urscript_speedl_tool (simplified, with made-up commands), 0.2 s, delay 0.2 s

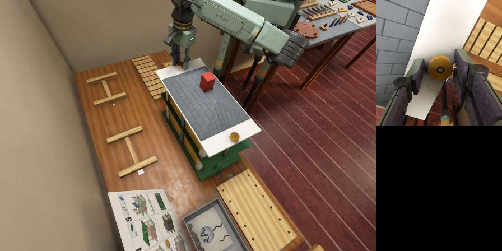R 5 473 604, 0 100 0, -78 0 63, 37. Base. Camera 771, 6 84 54, 100 -7 0

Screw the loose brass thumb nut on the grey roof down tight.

speedl(in_tool([0.000, 0.000, 0.000, 0.01, -0.02, -2.09]), a=5)
rq_move(176)
set_base([0.000, 0.000, 0.00])
